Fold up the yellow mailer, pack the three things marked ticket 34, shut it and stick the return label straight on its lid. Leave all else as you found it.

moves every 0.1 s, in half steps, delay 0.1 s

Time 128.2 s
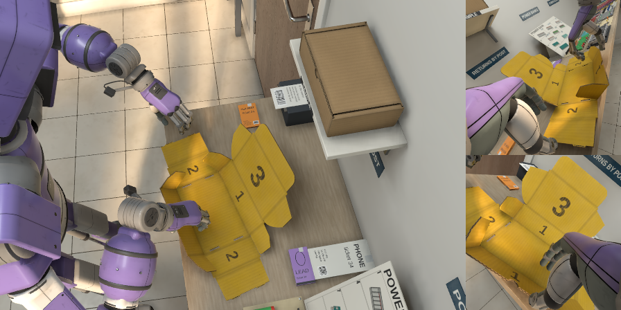C561 R464782359493600497591508541050t515514624i521579625m504579626r487579621e425754281 L454773429520597486420524555050t515485624i521420625m504420625r488420621e359731481

R490572499506502489500t500502500i500499500m500499500r500499500
R494570500503502491500t500506499i500496499m500498499
R499550502501502496500t500503500i500497500m500497500r500497500
R503532503499502504500t500507499i500496499m500497499e501502504
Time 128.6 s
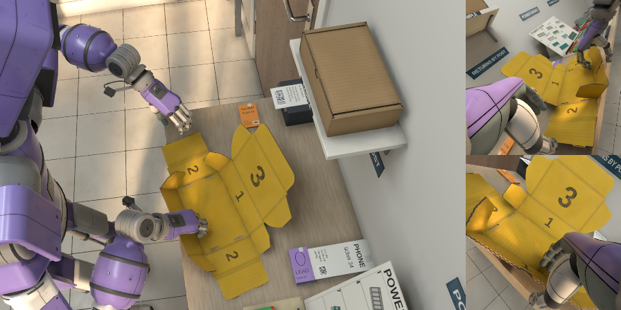C561 R462795359499600499592501540047t515516624i521578625m504578625r487579621e416755278 L454773429520597486420524555050t515485624i521420625m504420625r488420621e359731481

R508518503497502509500t500499500i500500501m500499500r500499500
R506516502492500518500t500501500i500500501m500500501r500497500
R506514502490500524500t500510498i500496500m500498500r500494500
R506514502488500528500t502525494i500489498m500494499
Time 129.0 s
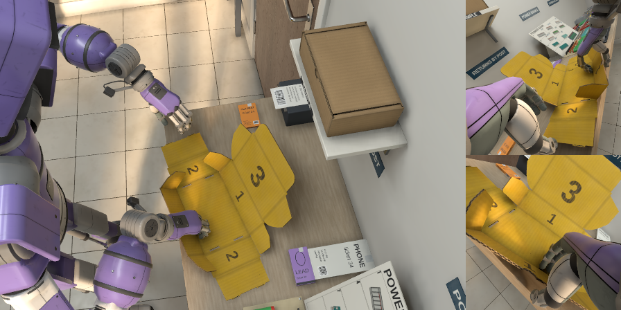C561 R464797360495600498592505539039t515519624i520571624m504574624r487577621e418756280 L454773429520597486420524555050t515485624i521420625m504420625r488420621e359731481

R506516502488500528500t502527493i500488498m500494499r500495500
R504516501486498529500t503532487i500482495m501492498
R502512501487498527500t502520491i500488496
R500512500488498528500t502518492i500485495m500491499r500495501
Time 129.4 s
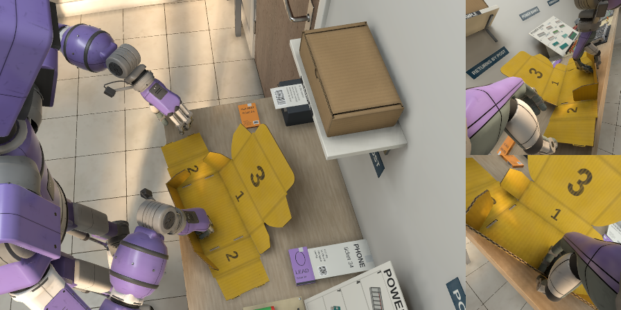C561 R466797361480598492590522538005t517543618i521561622m504566622r487569621e425756286 L454773429520597486420524555050t515485624i521420625m504420625r488420621e359731481

R502512501491500526500t502518492i499484495r500493501
R502514501489500526500t502519491i499483495m500492499r500493501
R500514500489500526500t502521489r500497501
R499512497490500522500t502520490i500488496m500496500r500500501
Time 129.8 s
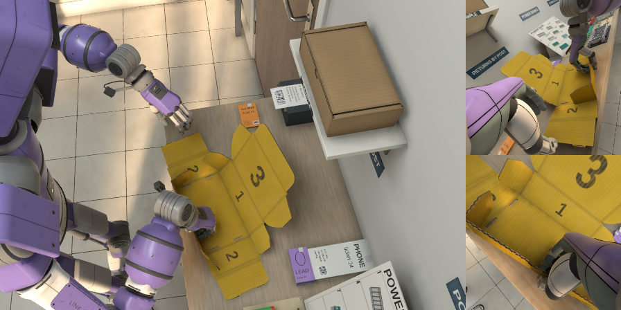C561 R467797361465593485585538536001t516543620i520558622m504560622r487562621e431756292 L454773429520597486420524555050t515485624i521420625m504420625r488420621e359731481

R497512497494500519500t502516493i500490497m500498500r500500501
R497506497495500515500t501512495i500493498m500499501
R497498497495500515500t501508497i500496499m500501501
R498490499493500514500t500503499i500498499m500503501r500500499
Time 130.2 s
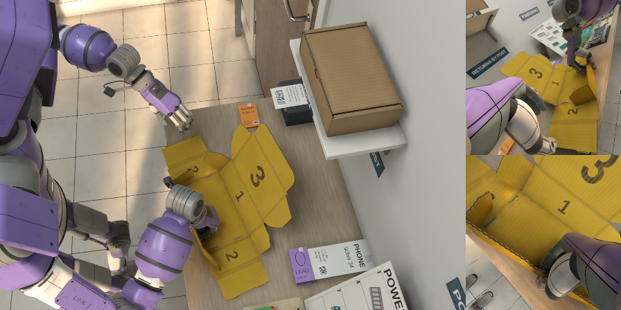C561 R468797362457589482581546535002t516542620i520558623m504559622r488561622e434756296 L454773429520597486420524555050t515485624i521420625m504420625r488420621e359731481

R501484504495502515500t500499500i501500499m500503501 L504500499501500498500t500497500i500503500m500504500r500504500
R496486511496508511500t499496501i501501500m500504501 L510504501498502495500t500491500i500509500m500509500r500509500
R492492518497512508500t500499501i500497500m500500501r500499500 L522508503492506491500t500489500i500511500m500512500r500512500
R487498525499516504500t500505499i500494499m500499501r500497500 L540514505486510487500t500489500i500511500m500512500r500512500
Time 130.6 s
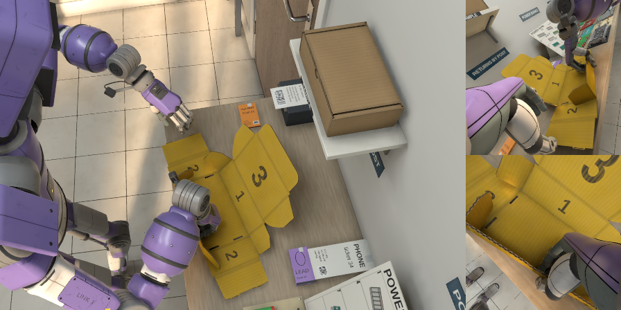C561 R467794362451585480579553532007t516539621i521561624m504561623r488561621e437755299 L455773429521597485421526555043t515482624i521424625m504424625r488424622e359731481

R488500528499516502500t501513496i499491498m500497500 L556520509481514481500t500490500i500511500m500512500r500512500
R488502528499516502500t501511496i500494498 L568524511479514476500t500491500i500509500m500505500r500505500
R488502528499518502500t501505499i500495499 L572526512477516475500t500497500i500504500m500505500r500504500
R487502525499518502500t501501500i500497499m500499500 L573526508475516475500t500497500i500503500r500502500
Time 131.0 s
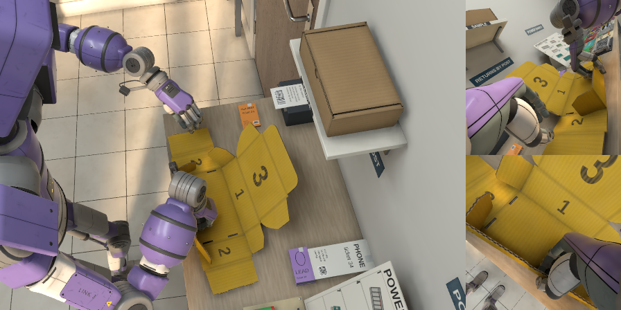C561 R465794368448584485581554523003t516541621i520559624m504560624r487559621e436757304 L466777430531591472430542558016t515469624i521438625m504438625r488438622e366735481

R488504521499514502500t500498501i500499500m500500501 L573524508476518473500t500496499
R489514513501508498500t500497501i499500500m500501501 L570524507479516474500t500501500i500499500
R492522506502504494500t500497501i500501500r500500501 L561522506481514476500t500497499i500502499m500501499
R492526499501502492500t500497501m500501500 L543518504486510485500t501488497i500507498m500504499
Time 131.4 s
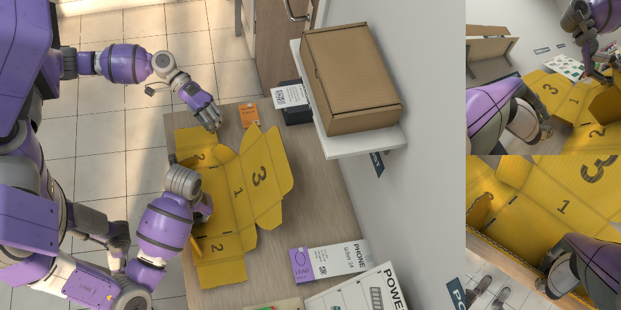C561 R462795373448585491584553514008t516538623i521559625m504560624r487559621e435759307 L481781432542578453446563556011t515466624i521440625m504441625r488440622e378752467

R492520499500500494500m500501500 L527510503492506491500t500501500i500499500m500499500
R492518499501500498500t500499500i500502501m500503501r500498499 L512506502t500495499i500502500m500501500
Rt501501500m500504502 Lt499506502i500497502m500498501
Rt500503500i500502501m500503502 L501502503500498500500i500499501
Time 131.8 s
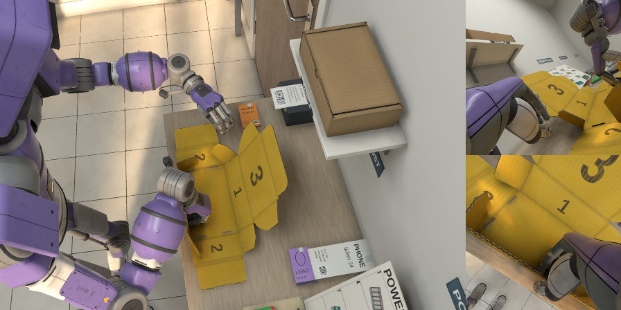C561 R462797373454588492587547514010t516533624i521558624m504558623r487558622e433760306 L488783432545571445455571554006t515463623i521442624m504441625r488440622e387756461

L499500502
hold
Rt500502499i500503501m500504502 L501502498
Rt500501500 L501512492
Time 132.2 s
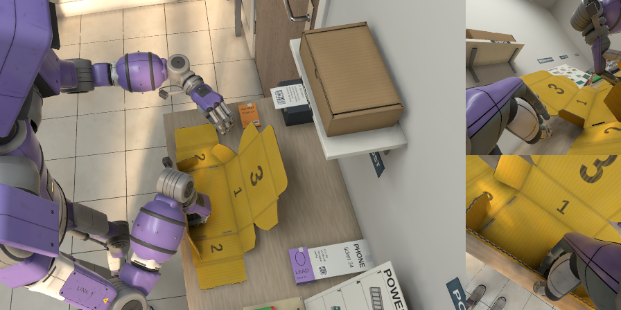C561 R462797373454589493588546514010t516533624i520557624m504558623r487557622e432760306 L488783432546571446454571554010t515465624i521441625m504441625r488440622e386756461

Ri501504502 L499524483
Rt499500500 L496534469500498500500
Rt500501500 L489538458500496500500
Rt500501500m500505502 L482524454500494500500
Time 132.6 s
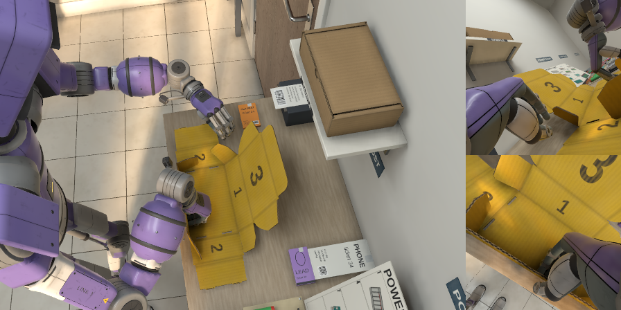C561 R462797373454589493588546514011t515531624i521557624m504558623r487557621e432760306 L487788428546571446454571554010t515466624i521441625m504441625r488440622e386758459

L478504452502490501500
L481496451504482501500
L486500449506474506500e450502498
L496502450510472514500
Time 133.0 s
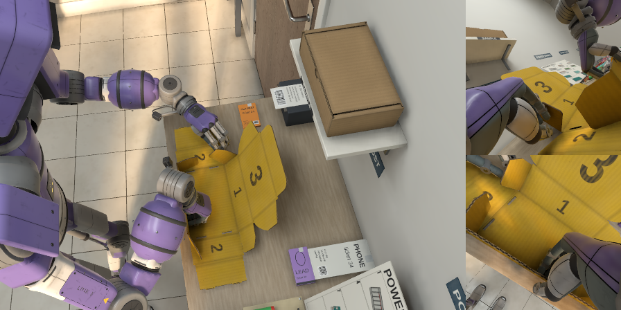C561 R462797373454589493587546514012t515530625i521557624m504558623r487557621e432760306 L484790419549572451450570551010t515466624i521441625m504441625r488440622e378761455

L504504453513472517500
L510502459510476514500e506490515
L514502465509480511500e501520466
L518506472507482511500e500536439
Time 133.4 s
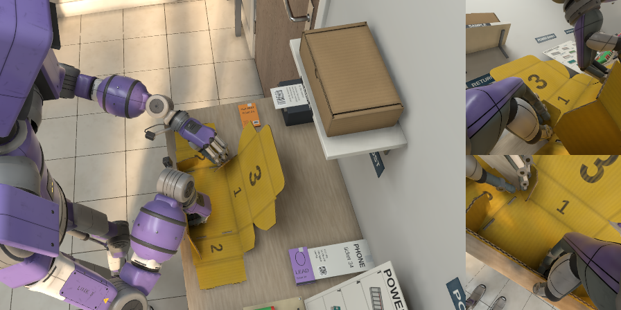C561 R462797373454589493587546514012t515530625i521557624m504558623r487557621e432760306 L484791410550580466434560545009t515466624i521442625m504441625r488440622e375758459

L519512481506486508500e503532442
L513510492i500499500
L507506498501498503500
hold
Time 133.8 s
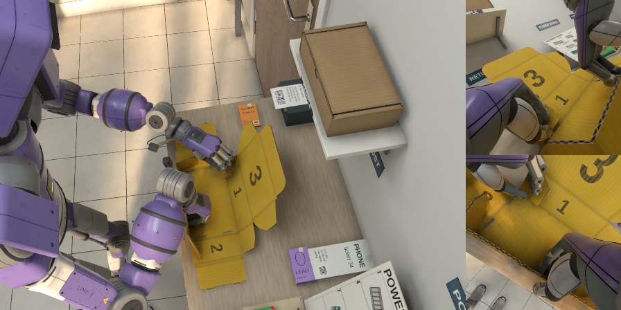C561 R462797373454589493587546514012t515530625i521557624m504558623r487557621e432760306 L487793405548583473427555540009t515466624i521441625m504441625r488440622e376764449

hold
hold
Lm499499500
hold
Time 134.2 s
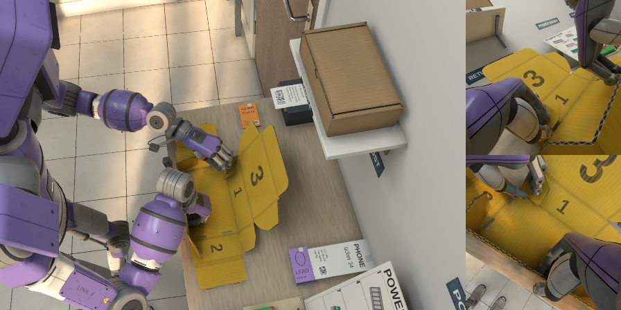C561 R462797373454589493588546514012t515530625i521557624m504558623r487557621e432760306 L487793405548584473427555540010t515466624i521441625m504441625r488440622e376764448

L502502501m500498500
Lm500498501
hold
L502500501
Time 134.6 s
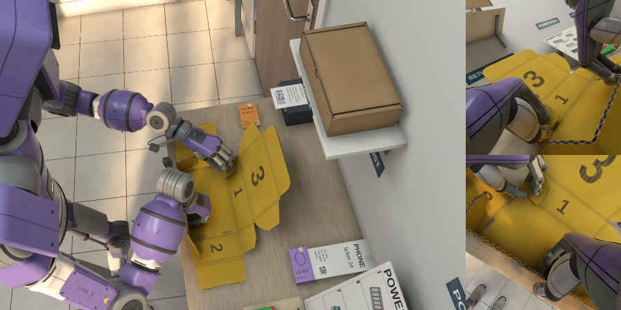C561 R462797373454589493588546514012t515530625i521557624m504558623r487557621e432760306 L487793405548584473427555540010t515466624i521441625m504441625r488440622e376764448

hold
L501500503
L497498508499504497500m500498501
L492494512496510492500
L487490519495514490500
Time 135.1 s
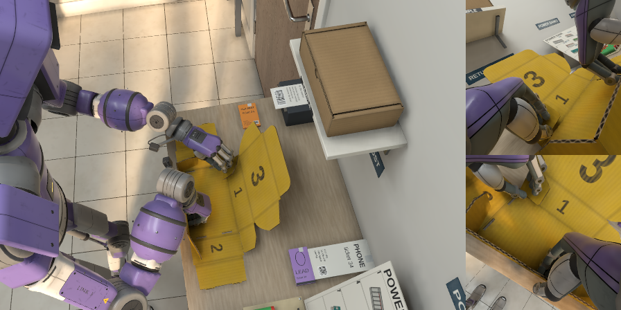C561 R462797373454589493588546514012t515530625i521557624m504558623r487557621e432760306 L487793406548583473427555541010t515466624i521441625m504441625r488440622e376763450

L485490526493516489500e505454572
L486496535491518490500m500501500e498472542
L492498542487522487500e492502497
L500496551486526485500e502518475
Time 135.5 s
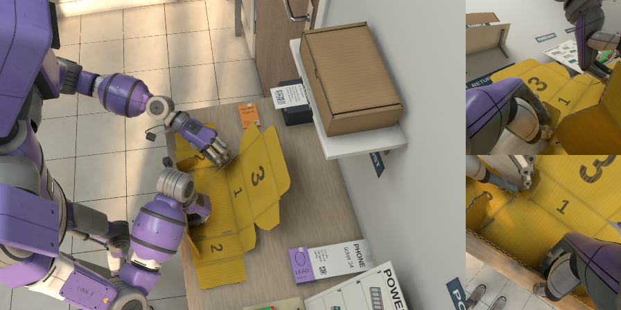C561 R462797373454589493588546514012t515530625i521557624m504558623r487557621e432760306 L484791411550579464436562546011t515466624i521441625m504439626r488440622e376756463

L509494560488530485500
L499488565492526491500t500505500i500495500m500496499r500495500
L466468562499510497500t500510500i500489500m500490499r500490500
L434454556501496503500t500515500i500485500m500485500r500486500
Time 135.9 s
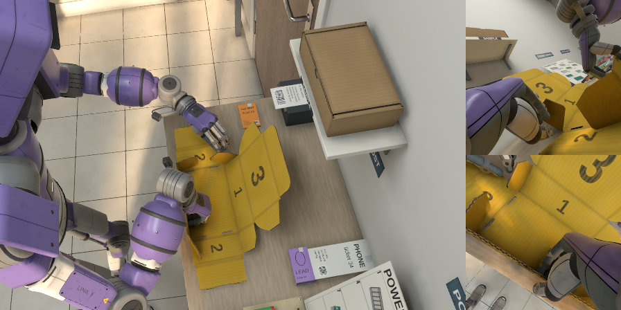C561 R462797373454589493587546514012t515530625i521557624m504558623r487557621e432760306 L484790422549571449451571551012t515467624i521440625m504440626r488439622e380758460

L417448550503488503500t500517500i500483500m500483500r500484500
L414460536501486503500t500518500i500483500m500482500r500486500e395454528
L408482509499484502500t500514500i500487500r500486500e388464500
L405506482498482499500i500493500e385482467
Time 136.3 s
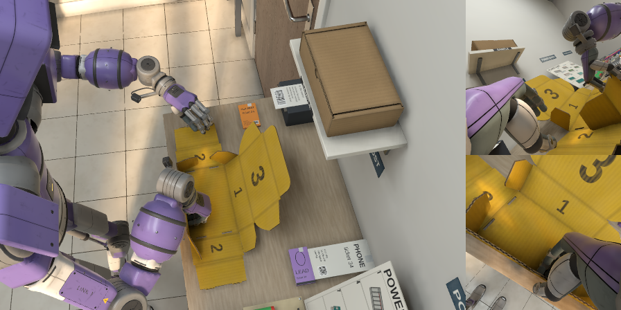C561 R462797373454589493587546514012t515530625i521557624m504558623r487557621e432760306 L469780432551572453447569549051t514486625i521420625m504420625r488421622e362749467

L411526459497480497500e393500436
L433540450496480494500e413516415
L474544453496478492500e451534407
L502540463496478494500
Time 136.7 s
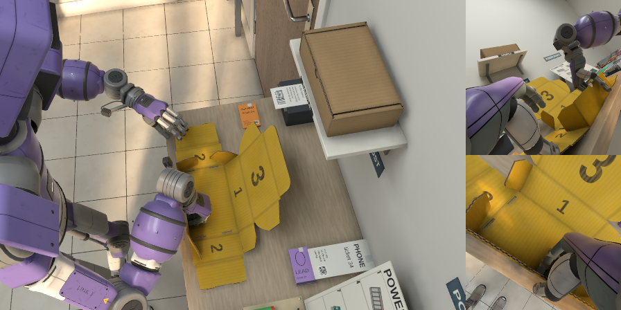C561 R462797373454589493588546514012t515530625i521557624m504558623r487557621e433760306 L451784426558570459443571541066t515494625i521413625m504413625r488412622e341748456

L513530473495484496500
L511516485497490497500
hold
hold
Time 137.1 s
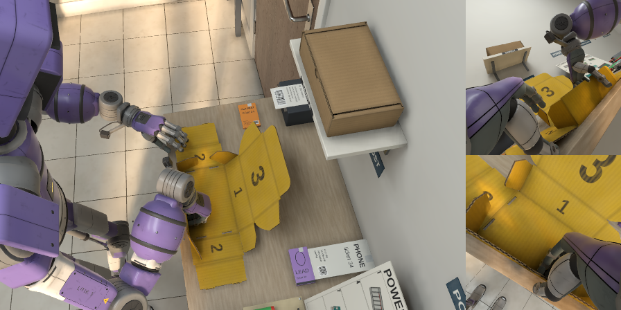C561 R462797373454589493588546514012t515530625i521557624m504558623r487557621e432760306 L453790420566567465441574531066t514494625i521413625m504413625r488412622e339755443

hold
hold
R492508497
R494500498498496506500
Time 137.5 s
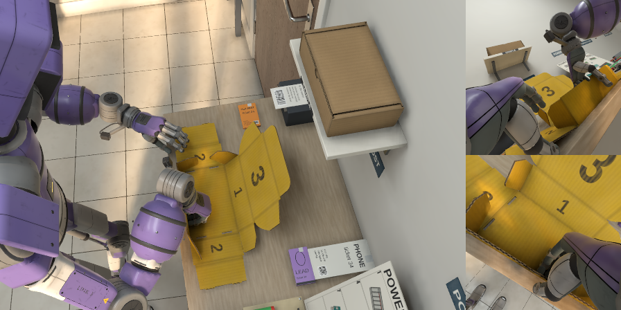C561 R462797373454589493587546514012t515530625i521557624m504558623r487557621e432760306 L453790420566567465441574531066t514494625i521413625m504413625r488412622e339755442

R497494497498496512500
R503484499499498516500e522488510
R510474501496500524500e540478514
R514468503494500530500t500501500r500499500e553468518
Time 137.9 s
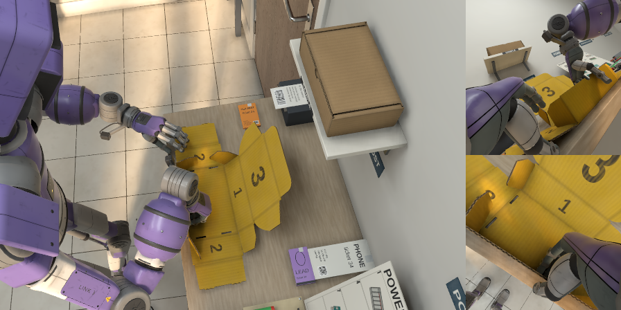C561 R462794372448585491583553515016t515531625i521561625m504562625r487559622e434759307 L453790420566567465441575531066t514494625i521413625m504413625r488412622e339755442

R514470503496498530500e551466517
R512472502497498528500e544466513 L502502501
R510480501497500522500e535472510 L511502499
R506490502497500514500e523482506 L523502500500502500500
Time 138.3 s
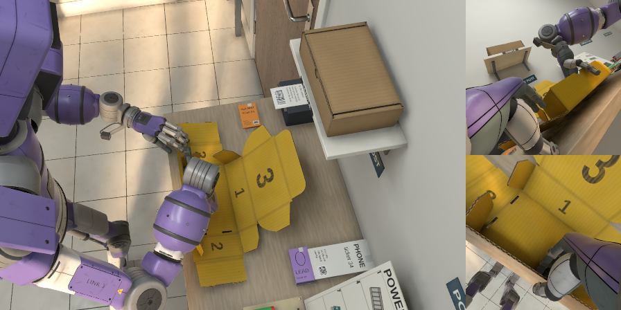C561 R464787373432572488571569513017t515530625i521561625m504562625r487559622e444753310 L453790420566567465441575531066t514494625i521413625m504413625r488412622e339755442

R502496501e512492502 L537504498
L545502498500504500500
L543500498
R500504500 L532502500
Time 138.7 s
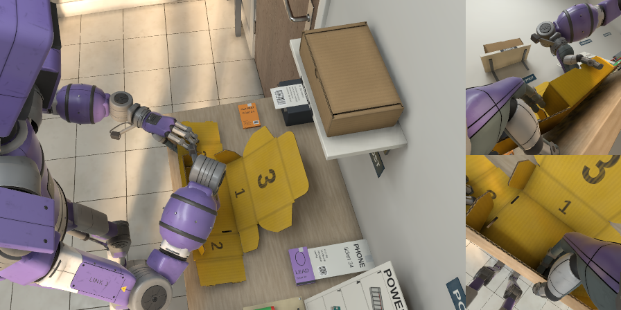C561 R464786373430570487569572513017t515530625i521561625m504562625r487559622e448750311 L461790420565567464442575533066t514494625i521413625m504413625r488412622e345757445

R498506499501502496500 L517502499
R494512498501502490500e498496482
R491522497502500482500e498494468
R486530497505500474500e495494460
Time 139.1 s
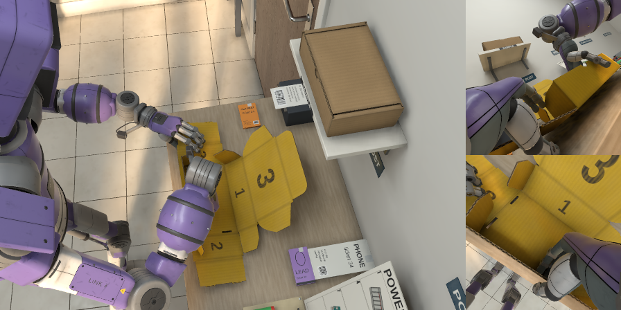C561 R464788373433573488572568513017t515530625i521561625m504562625r487559622e447750309 L464790420565567464442575533066t514494625i521413625m504413625r488412622e349759447

R482536496505500468500t500501500e481506457
R480532495506500464500t500499500r500501500e472512463 L500498500500502500500
R478532497506500464500t500498500i500502500m500502500r500502500e467516466 L500500500
R480526497507500468500t500498500i500503500m500503500r500502500
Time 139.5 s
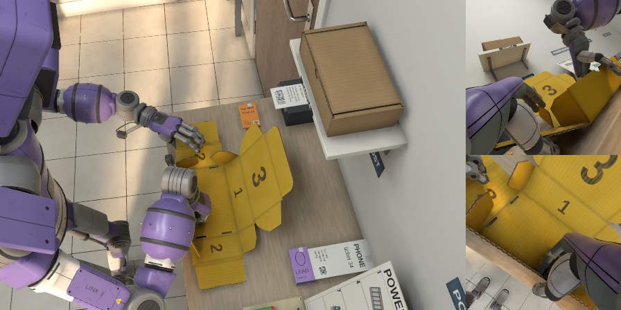C561 R461795372453588491586548516018t515529625i521561625m504563625r487559622e444751301 L464790420565567463442575533066t515494625i521413625m504413625r488412622e349759447

R486518497505500479500t500498500i500503500m500503500r500503500 L501496498500504500500
R488518498502500488500t500498500i500506501m500505501r500503500 L500490494500508500500t501499500
Rt500498499i500507501m500506501 L501478490500516500500
Rm500507501 L503468484500524500500t501501500i500498500m500497500r500498500
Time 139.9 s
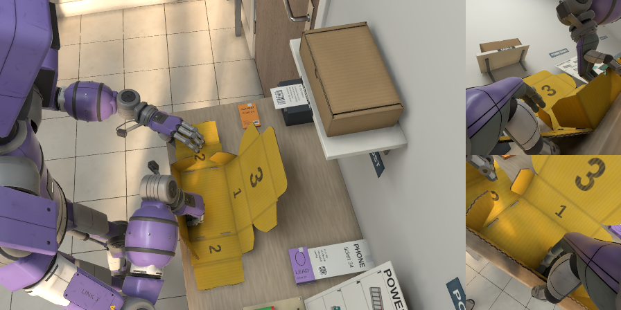C561 R460797372467594495593533517023t515525625i521561624m504563624r487563622e440752296 L464789419563567461443575535066t515494625i521413625m504413625r488412622e350758448

Ri501509502m500507502 L505466480500526500500t500502499
Ri501509503m500508503 L505472479500524500500t500503499i500497500m500497500r500497500e531484545
Rt500504499i500506502m500505502r500501499 L504474476500522500500t500504500i500497500m500497500r500497500e530486536
Rt500510498i500502501m500502501r500499499 L507474475500518500500t500503500m500498500r500498500
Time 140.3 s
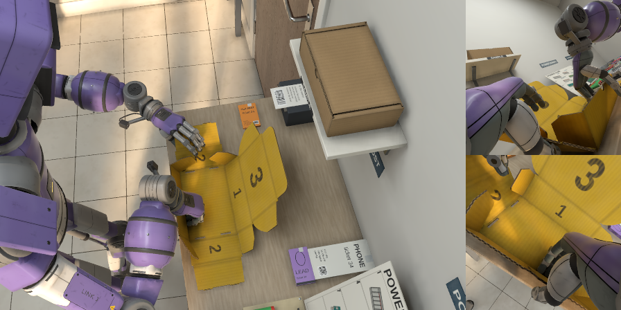C561 R460797372468594495593533517025t515524624i521562624m504564623r487563622e440753296 L464783414556567450451575545072t515497624i521410625m504410625r488410622e355756457

Rt501516497i500498500m500500501 L506476470500514500500t500504500i500496500m500496500r500497500
Rt501517496i500497499m500499500 L506482470500512500500i500497500m500498500
Rt501511498i500497500m500498501 L508482469t500504500i500496500m500496500r500495500
Rt500502500i500499501m500500502r500498500 L509486467i500498500r500497500
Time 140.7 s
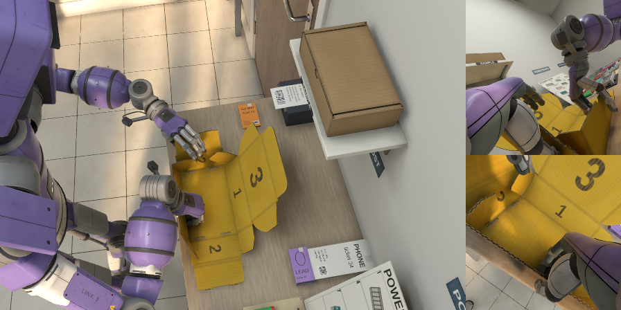C561 R460797372468594495593533517009t516538621i521560623m504562623r487563621e439752296 L465778408550567445455574549081t515503624i521406625m504407625r488406622e361754461

Rt499496502i500501502m500502502 L507488467t501504500i500496500m500495500r500495500
Rt499495502 L507492468t501501501m500497500r500498500
Rt499495501i500503501 L507498468t501500501i500497500m500497500r500497500
L505502472
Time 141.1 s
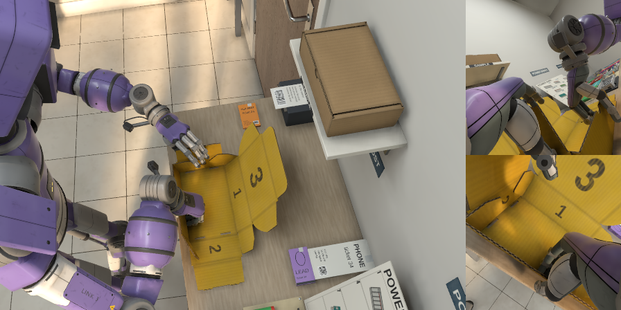C561 R460797372468595495593533517012t515534623i521559624m504561623r487561621e439752296 L467776402550567445455574550094t513511623i521402625m504402625r487402622e364755461

Rt500497500i500504501m500503501 L505502480t503495502
Lt505492503
Rt501499501i500504502m500503502 L502504494t506491503
Lt506489503
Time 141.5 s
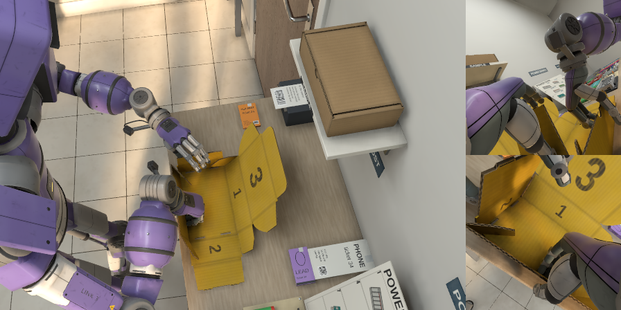C561 R460797372468595495593533517017t515529624i521560623m504562623r487561621e439752296 L467776399550567446455574550096t512512623i521401625m503401625r487400622e365755462

Lt507488503
Rt500501500i500505502m500503502 Lt507488503
Lt507487503
Lt507487503
